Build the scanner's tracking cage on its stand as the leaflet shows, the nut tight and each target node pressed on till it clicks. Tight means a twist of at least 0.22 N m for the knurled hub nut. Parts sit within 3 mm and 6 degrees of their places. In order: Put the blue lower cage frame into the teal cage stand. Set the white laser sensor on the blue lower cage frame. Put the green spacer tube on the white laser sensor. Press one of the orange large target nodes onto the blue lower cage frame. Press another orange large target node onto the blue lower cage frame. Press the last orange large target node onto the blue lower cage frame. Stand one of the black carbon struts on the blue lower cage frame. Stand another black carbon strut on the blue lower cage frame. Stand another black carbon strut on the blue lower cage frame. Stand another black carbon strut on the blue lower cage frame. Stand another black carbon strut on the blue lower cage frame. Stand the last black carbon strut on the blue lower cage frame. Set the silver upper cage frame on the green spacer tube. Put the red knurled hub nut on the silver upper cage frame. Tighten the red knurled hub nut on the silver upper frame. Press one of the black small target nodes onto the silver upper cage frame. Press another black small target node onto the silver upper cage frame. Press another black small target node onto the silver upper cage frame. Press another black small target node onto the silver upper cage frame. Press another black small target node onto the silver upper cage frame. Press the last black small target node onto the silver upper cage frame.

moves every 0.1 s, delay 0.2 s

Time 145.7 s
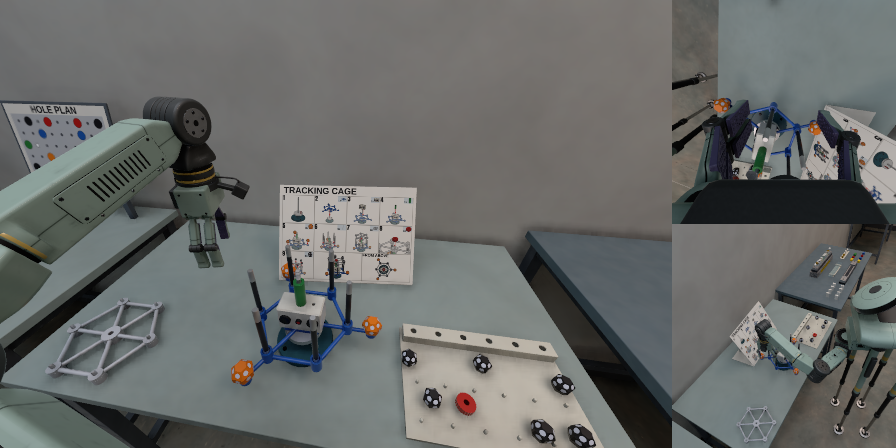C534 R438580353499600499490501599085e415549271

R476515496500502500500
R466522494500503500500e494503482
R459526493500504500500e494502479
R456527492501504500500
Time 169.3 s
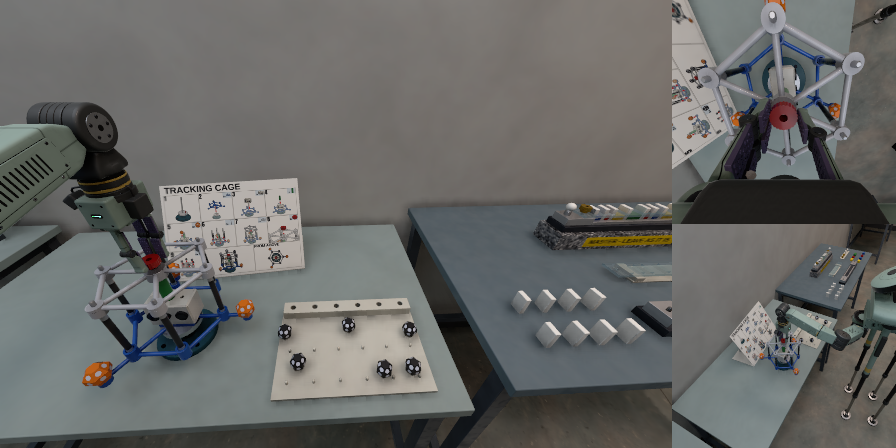C534 R405581345500600500485500401034e415544258

R501501500500546500500
R501501500500546500500
R501501500500547500500
R501501500500548500500
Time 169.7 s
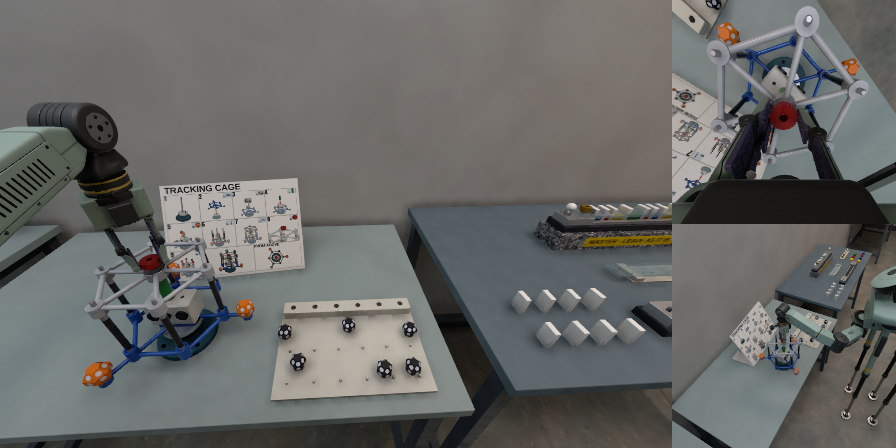C534 R405581345500600500425500434034e413548259

R501500500500547500500
R501501500500547500500
R501501500500547500500
R501500500500547500500
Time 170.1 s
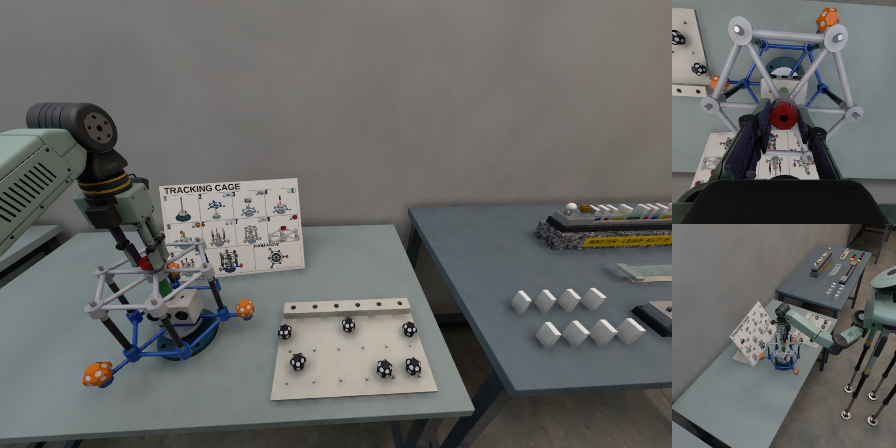C534 R405581345500600500400500499034e412551260

R501500500500547500500
R502501500500547500500
R502501500500546500500
R501501500500547500500
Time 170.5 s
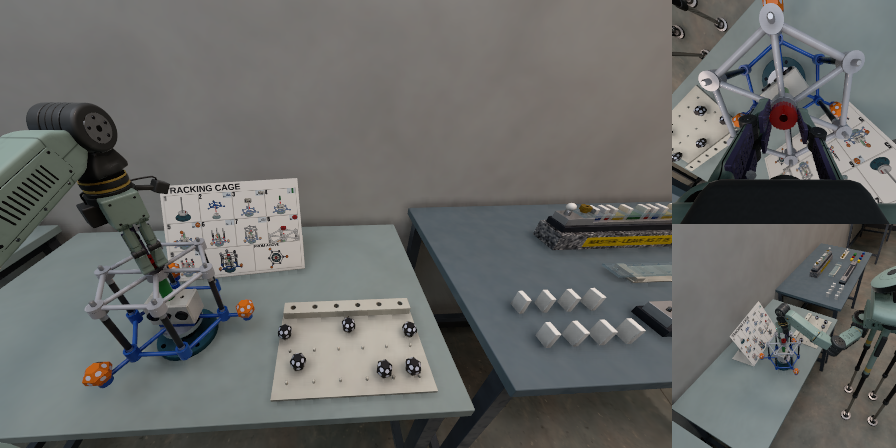C534 R405581345500600500423500564034e411555262

R501500500500548500500
R501501499500547500500
R501501499500547500500
R501501499500547500500
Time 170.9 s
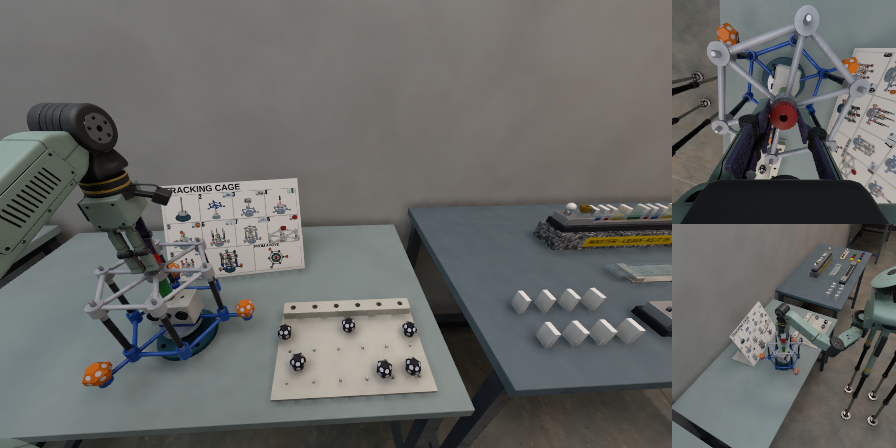C534 R405581345500600500483500598034e410557263

R501500499500548500500
R501501499500548500500
R501501499500547500500
R501501499500547500500
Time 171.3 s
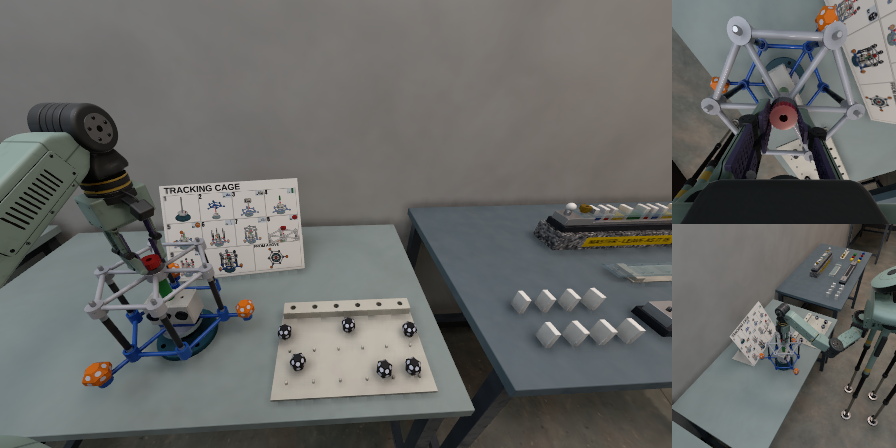C534 R405581345500600500551500586034e410559264

R501501499500543500500
R501500499500526500500
hold
hold
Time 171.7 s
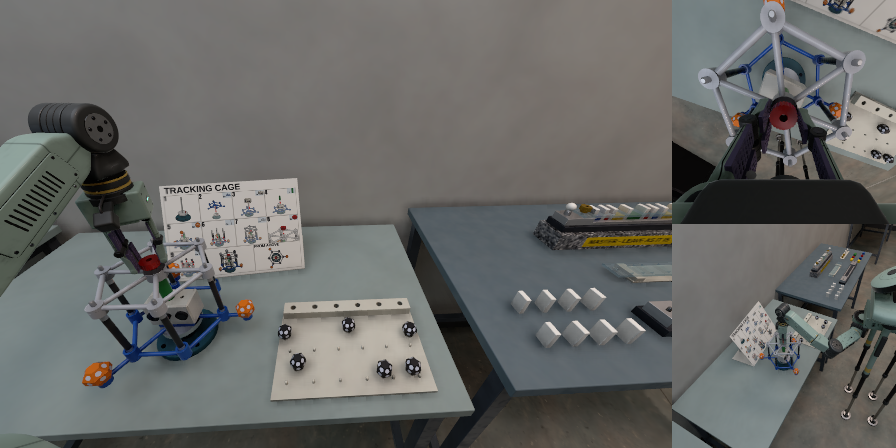C534 R405581345500600500592500539034e410561265

R500500500500500500500
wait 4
R500500500500500500511
hold
hold
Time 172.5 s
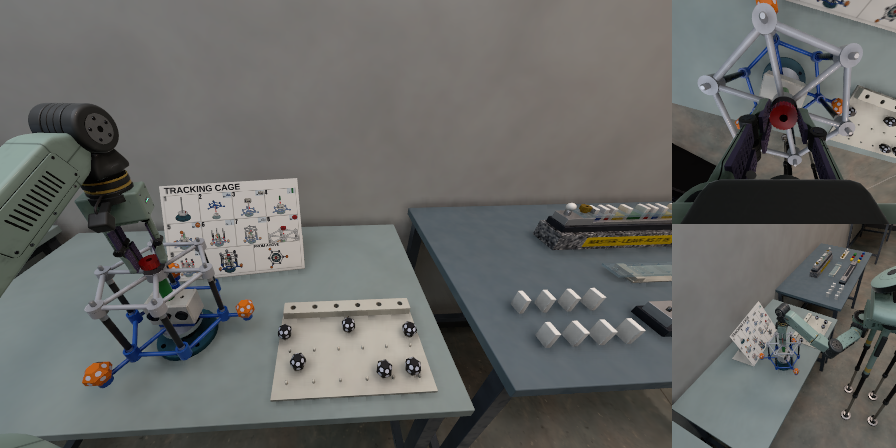C534 R405581345500600500593500536034e410561265

hold
hold
hold
R500500500500489500500e502489496
R500501500500468500500e506470487
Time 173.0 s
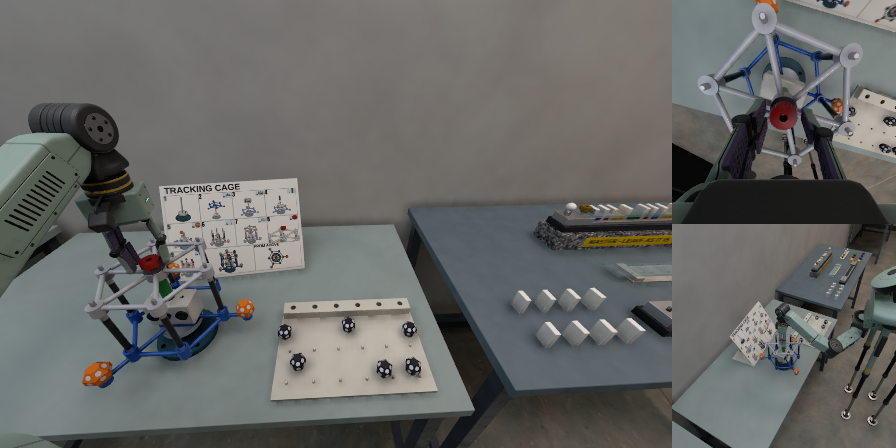C534 R405581345500600500593500536045e410561265

R500501499500451500500e508465485
R500500499500444500500
R500500500500445499500
R500500500500445499500
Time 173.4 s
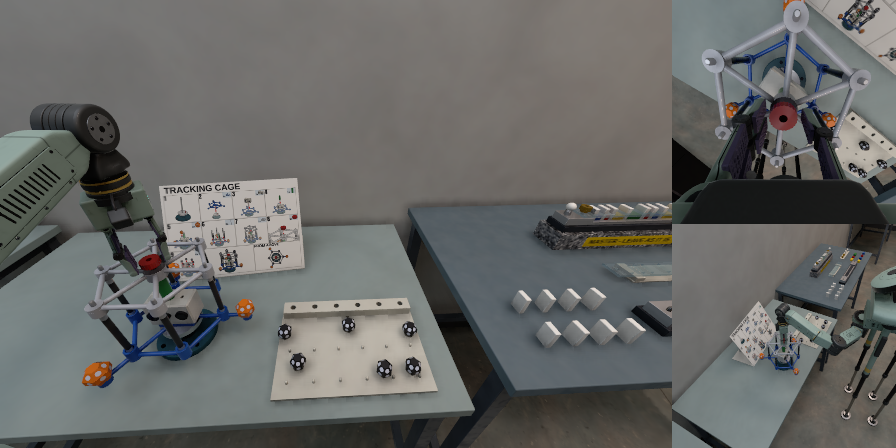C534 R405581345500600500571500571045e412551261

R500500500500443500500
R500499500500445501500e503492497
R500500500501445500500
R500500500501444500500
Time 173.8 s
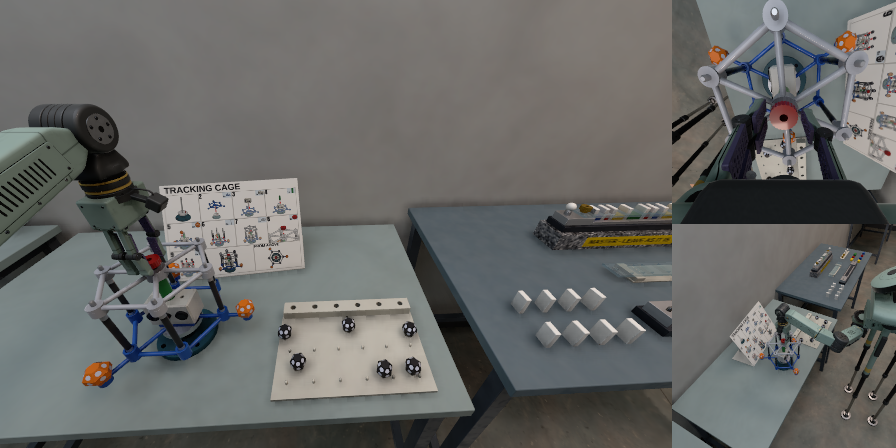C534 R405582345500600500495500600045e413547259

R500500499500445500500
R500500500500445500500
R499500500500445500500e501497499
R499500500500445500500e499502500
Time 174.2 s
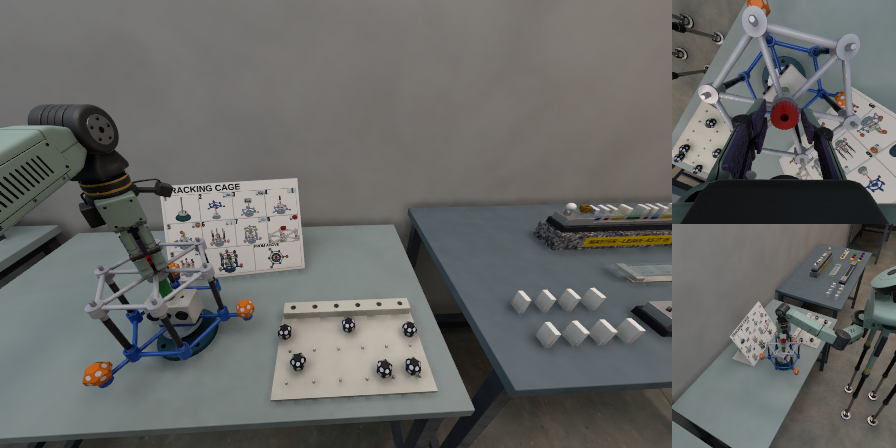C534 R405582345500600500423500564045e415542258

R500500500500445500500
R500500500500444500500e503495498
R500499500501444500500e498503499
R500500500501445500500
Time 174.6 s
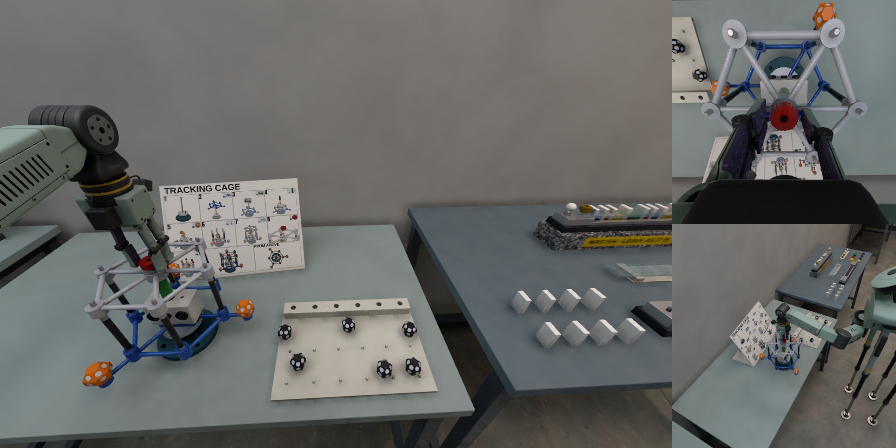C534 R405582345500600500401500487045e416541257

R500500500500445500500e500501499
R500500500500445500500e499502501
R500500500500445499500e500501501
R500500500500444500500e500501501
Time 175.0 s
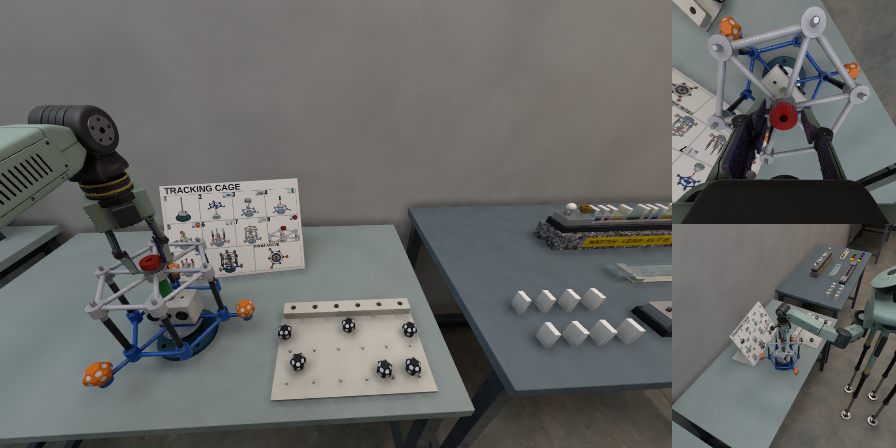C534 R405581345499600501443500418045e416541257

R500500500500444500500
R500500500500444500500e499502501
R500500499500445500500
R500501500500444500500
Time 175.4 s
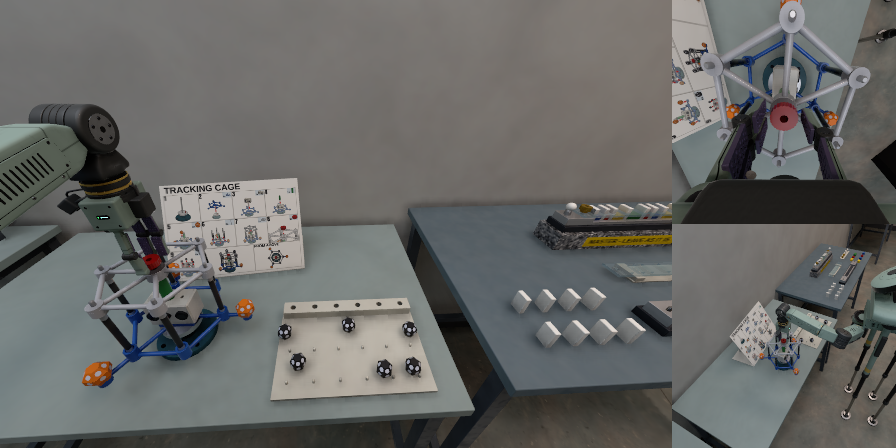C534 R405581345499600501522501403045e416540257

R500500500500452500500
R500499500500467499500e501498500
R500499499500483499500e497505501
R500500500500493500500
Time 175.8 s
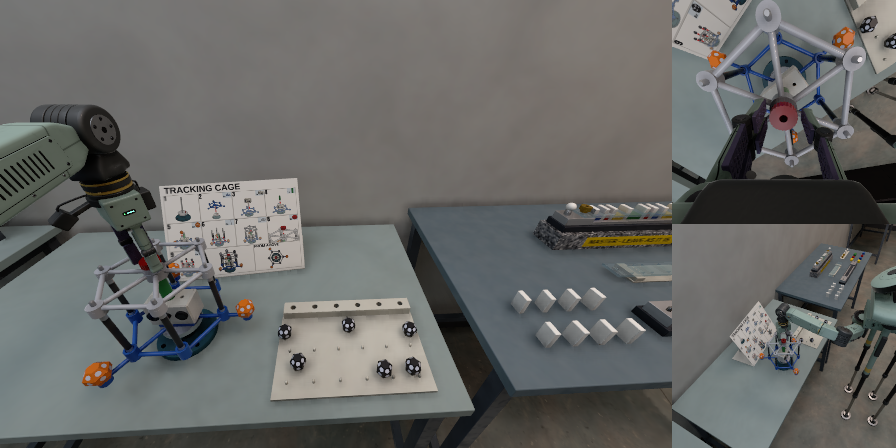C534 R405582345499600500585501447045e418538257

hold
R500500500
R500501500500500500460
R500500500500500500460
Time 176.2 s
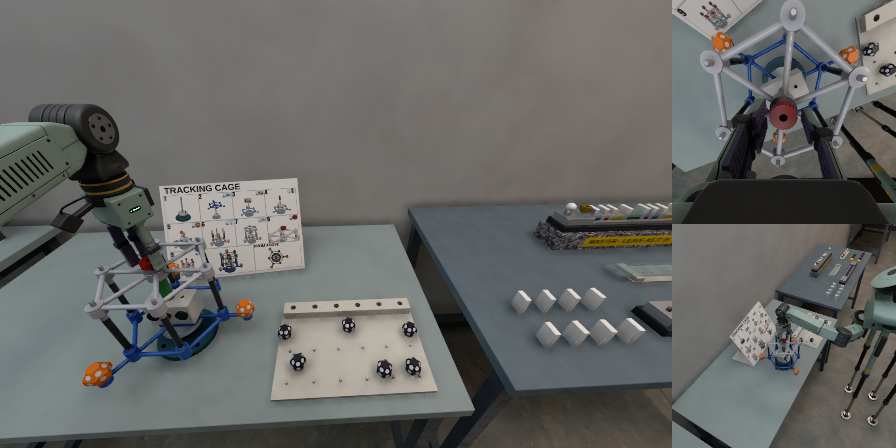C534 R405581345500600500592500462045e417539257

R500500500500500500460
hold
hold
R500500500500500500460
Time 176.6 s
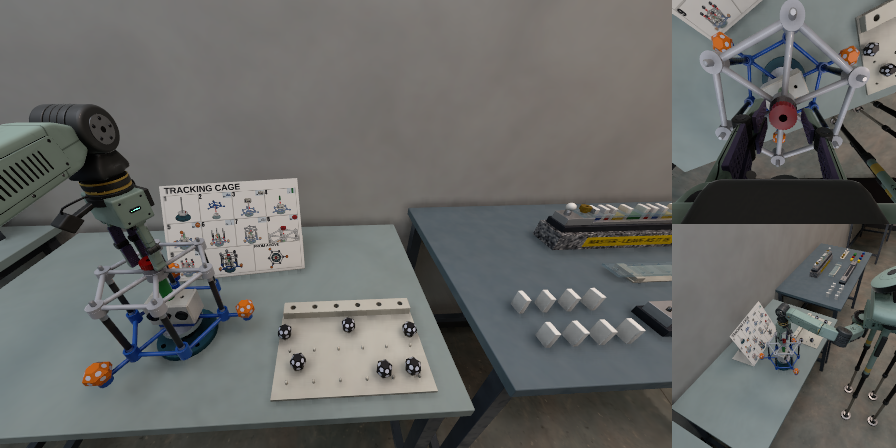C534 R405581345499600500592500462045e417539257

R500500500500500500463
hold
hold
hold
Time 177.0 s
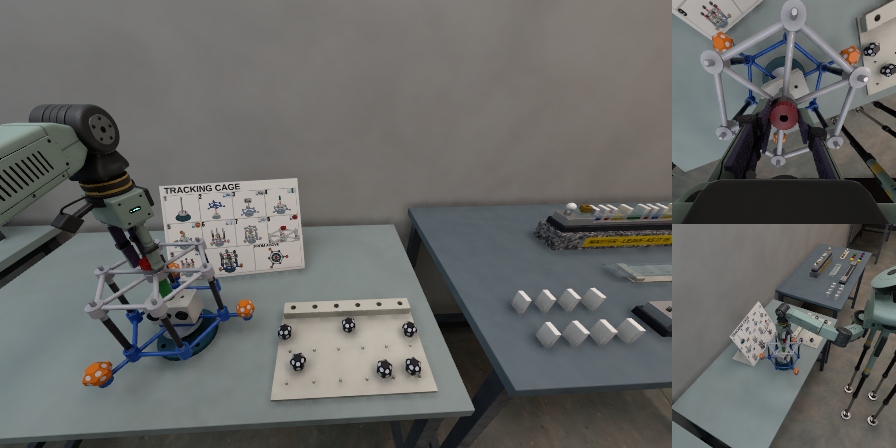C534 R405582345499600500592501462034e417539257

hold
hold
R501500500500522500500
R501500500500544500500
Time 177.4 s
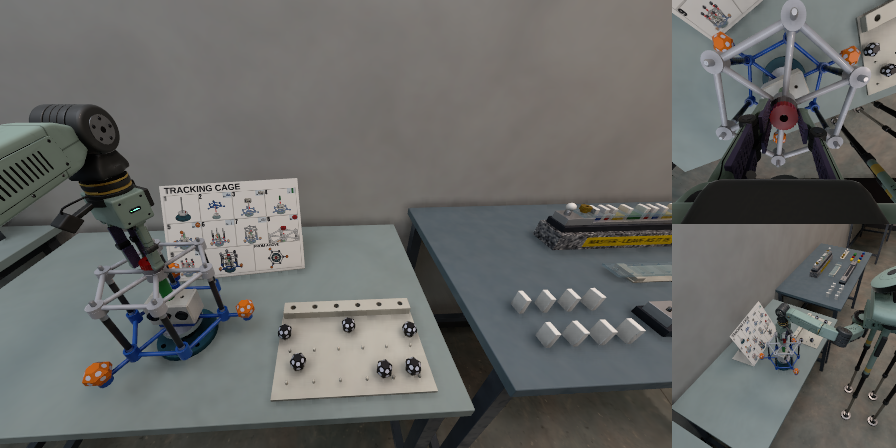C534 R405582345499600500592501462034e417539257

R501500500500553500500
R501500500500553500500
R501500500500554500500
R501500500500554500500
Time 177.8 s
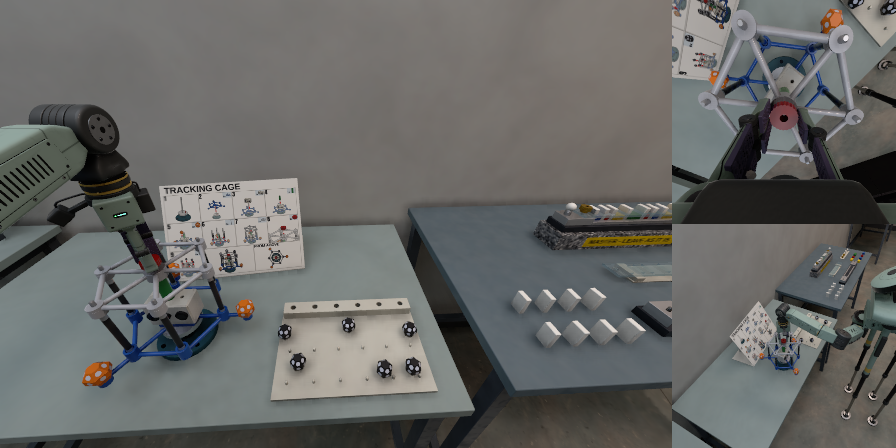C534 R405582345499600500554501416034e415542258

R501500500500554500500
R501499499500553500500
R501499499500554500500
R501499499500553500500
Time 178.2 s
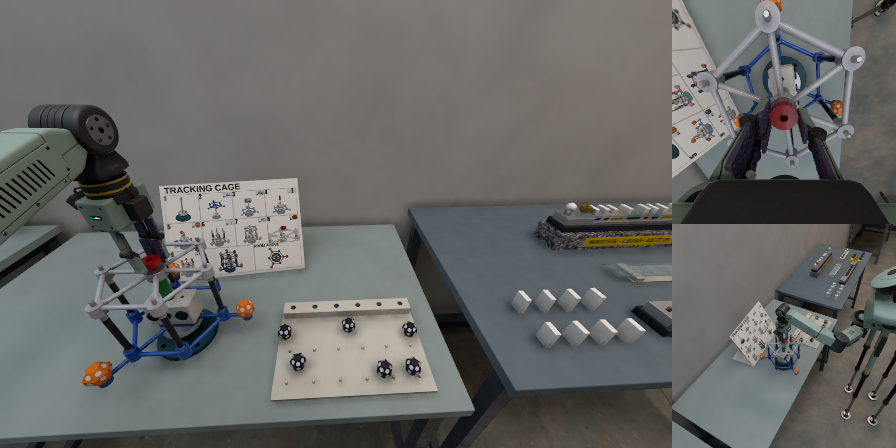C534 R405582345500600501479501402034e413547259

R501499499500553500500e499503502
R501499499499554500500
R501499499500553500500
R501499499500553500500e500498500
